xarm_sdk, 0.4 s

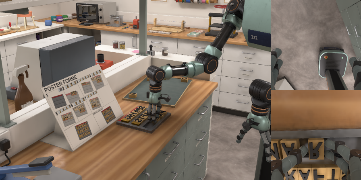R 567 -266 28, -2 0 -100, 87 50 -2, 32, tips 0 -25 146, 12 25 147, -12 25 147. L 497 282 107, 0 0 -100, 0 -100 0, 126, tips 0 75 145, 12 -74 147, -12 -74 147. Base. Camera 1453 972 760, -49 -79 -36, -85 53 0
right.set_servo_cartesian([566.5, -265.6, 28.2, -179.1, -0.4, 120.0])
right.set_gripper_position(217)
right.move_thumb(0.0, -24.5, 145.8)
right.move_index(11.5, 25.1, 147.2)
right.move_middle(-11.5, 24.6, 147.3)
left.set_servo_cartesian([497.4, 281.7, 106.7, 180.0, 0.1, 0.0])
left.set_gripper_position(850)
left.move_thumb(0.0, 75.1, 145.5)
left.move_index(11.5, -74.1, 146.5)
left.move_middle(-11.5, -74.1, 146.5)
base.move(0.0, 0.0, 0.0)

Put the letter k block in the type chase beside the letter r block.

right.set_servo_cartesian([561.4, -272.5, 60.4, -179.0, -0.5, 120.0])
right.set_gripper_position(232)
right.move_thumb(0.0, -26.1, 145.8)
right.move_index(11.5, 25.8, 147.2)
right.move_middle(-11.5, 25.1, 146.3)
left.set_servo_cartesian([497.5, 281.6, 106.7, 179.9, 0.1, 0.0])
base.move(0.1, 0.0, 0.0)
